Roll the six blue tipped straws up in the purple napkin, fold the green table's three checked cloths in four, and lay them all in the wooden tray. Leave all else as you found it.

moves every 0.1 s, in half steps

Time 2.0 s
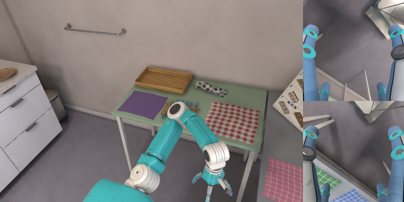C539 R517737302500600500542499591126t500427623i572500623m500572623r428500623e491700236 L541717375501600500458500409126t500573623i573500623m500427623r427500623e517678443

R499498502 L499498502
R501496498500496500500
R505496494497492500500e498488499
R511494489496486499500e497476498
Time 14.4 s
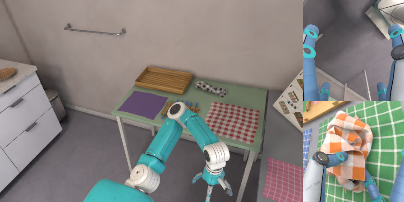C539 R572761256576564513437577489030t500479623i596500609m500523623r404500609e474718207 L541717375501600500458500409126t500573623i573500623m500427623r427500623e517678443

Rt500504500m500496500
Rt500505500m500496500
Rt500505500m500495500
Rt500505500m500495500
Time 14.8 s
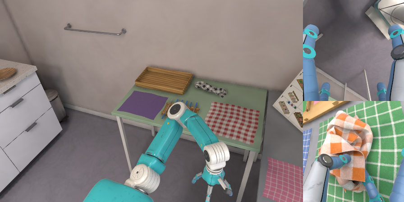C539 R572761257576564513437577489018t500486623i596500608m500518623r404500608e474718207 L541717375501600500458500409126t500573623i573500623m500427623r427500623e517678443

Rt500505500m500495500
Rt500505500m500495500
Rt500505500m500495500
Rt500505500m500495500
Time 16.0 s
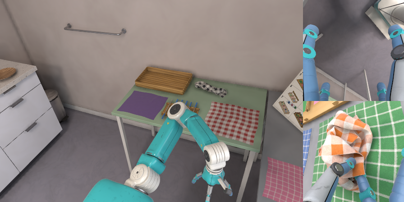C539 R572761257576564513437577489000t500497625i595500609m500506627r405500609e474718207 L541717375501600500458500409126t500573623i573500623m500427623r427500623e517678443

Rt500536466i495500504m500453444r505500504
Ri495500504r505500504
Ri495500504m500454446r505500504
Ri494500504r506500504
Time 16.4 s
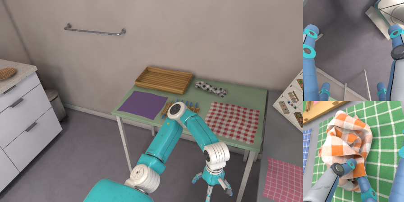C539 R572762256575564513437577489000t500498624i589500614m500505626r411500614e474718207 L541717375501600500458500409126t500573623i573500623m500427623r427500623e517678443

Ri494500504r506500504
R499492502i494500504r506500504
R500484500i494500503r506500503
R503472500i494500503r506500503
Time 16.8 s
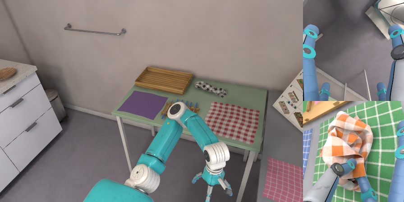C539 R572761257576564513437577489000t500498624i583500618m500506626r417500618e474717207 L541717375501600500458500409126t500573623i573500623m500427623r427500623e517678443

R504462501i495500502r505500502
R507454501i495500502r505500502
R507446501
R507444501
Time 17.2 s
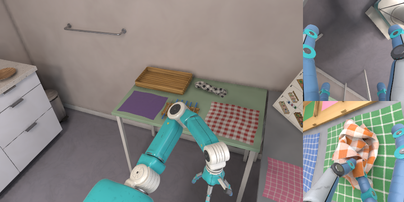C539 R574753257576564513437577489000t500498624i577500621m500506626r423500621e475712207 L541717375501600500458500409126t500573623i573500623m500427623r427500623e517678443

R510444500
R512444501
R510444503
R510444503
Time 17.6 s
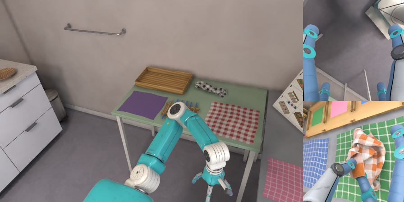C539 R576741257575564513437577489000t500498624i575500621m500506626r425500621e476705209 L541717375501600500458500409126t500573623i573500623m500427623r427500623e517678443

R510446503
R510446503
R509452502
R509460502
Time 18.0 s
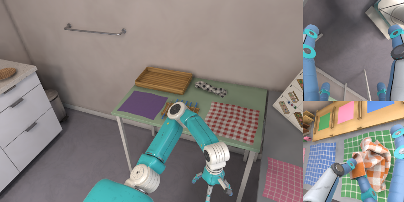C539 R579729257575564513437577489000t500498624i575500621m500506626r425500621e477700211 L541717375501600500458500409126t500573623i573500623m500427623r427500623e517678443

R506468502
R503480502
R499490502
hold
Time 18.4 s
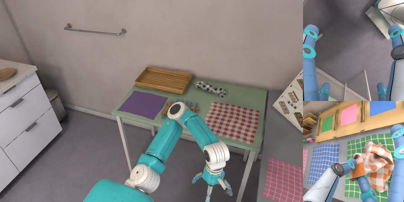C539 R580725257575564513437577489000t500498624i575500621m500506626r425500621e478698212 L541717375501600500458500409126t500573623i573500623m500427623r427500623e517678443

hold
hold
R499492502 L499494502
R499480502e499494502 L497482500e503492502
R499464502e500484503 L496466502e506482502
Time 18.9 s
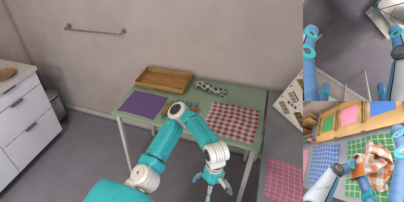C539 R580724257575564513437577489000t500498624i575500621m500506626r425500622e478697212 L541717375501600500458500409126t500573623i573500623m500427623r427500623e517677443

R497452500e499474504 L496456502e507474501
R497448500e499470504 L497446500e508472499
R499450502e499470504 L500450500e507470498
R499460502e499474504 L500460500e506472499
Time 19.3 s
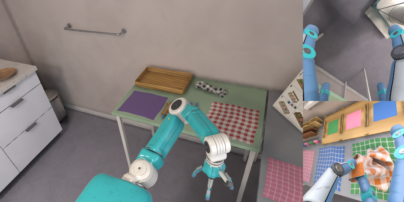C539 R580712258576564513437577489000t500498624i575500621m500506626r425500622e478690214 L540705375501600500458500409126t500573623i573500623m500427623r427500623e519671442

R498462499e498472503 L499462502e506474499
R498462499e498472503 L497462500e506474499
R499462502e498472503 L497462500e506474499
R499464502e499474504 L500464500e508476499
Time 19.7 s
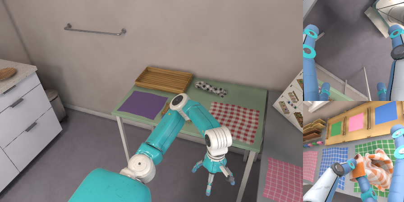C539 R580705257575564513437577489000t500498624i575500621m500506626r425500622e478684215 L540699375500600500458500409126t500573623i573500623m500427623r427500623e520665442

R499464502e499474504 L500464500e508476499
R497474500e499480502 L499474502e507482501
R498488499e499494502 Le508498499
hold
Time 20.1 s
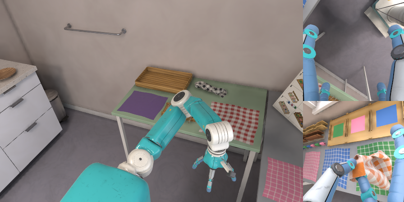C539 R580699257576564513437577489000t500498624i575500621m500506626r425500622e477680215 L540692375500600500458500409126t500573623i573500623m500427623r427500623e522662442

hold
R499494502 L498494499
hold
hold
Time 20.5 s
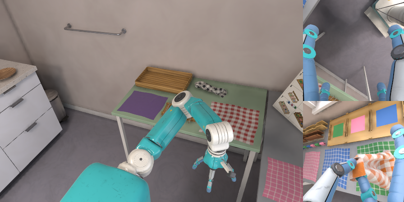C539 R580700257575564513437577489000t500498624i575500621m500506626r425500622e478680215 L540693375500600500458500409126t500573623i573500623m500427623r427500623e522662442

R499488502501502498500
R498476503501504496500
R496462502499506494500
R498452503501506493500
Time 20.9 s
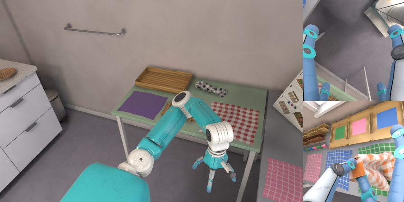C539 R580695258577562511438578491000t500498624i575500621m500506626r425500622e477679215 L541693375500600500458500409126t500573623i573500623m500427623r427500623e522662442

R496442505500508490500
R496436505500510490500
R496434505501512488500
R496432505501512488500
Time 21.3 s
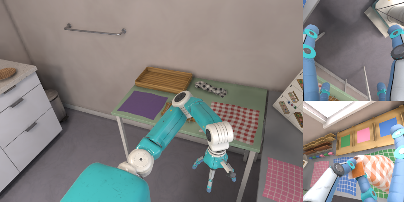C539 R580682258583556506444583496000t500498624i575500622m500506626r425500622e478673216 L541692375500600500458500409126t500573623i573500623m500427623r427500623e522662442

R494434505500510490500
R489434504500510490500
R482438504500510490500
R475442503500508490500
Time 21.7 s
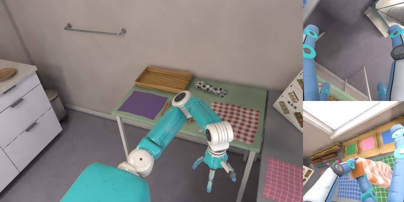C539 R577669259587550499450587500000t500498624i575500622m500506626r425500622e477667217 L541692375500600500458500409126t500573623i573500623m500427623r427500623e522662442

R468444503502508491500
R463446502501508493500
R462448503499506494500
R466456504499506494500
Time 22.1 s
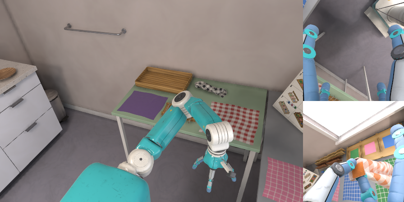C539 R570658259589545495455589503000t500498624i575500622m500506626r425500622e474661216 L541692375500600500458500409126t500573623i573500623m500427623r427500623e522662442

R473464502499506494500
R479472501
R487482500500502497500
hold
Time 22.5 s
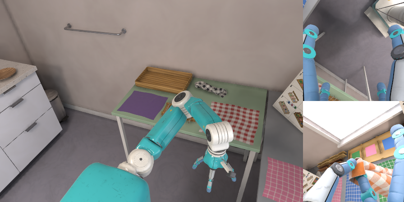C539 R566652260590542492458591504000t500498624i575500622m500506626r425500622e473658215 L541692375500600500458500409126t500573623i573500623m500427623r427500623e522662442

hold
R499498502
hold
hold
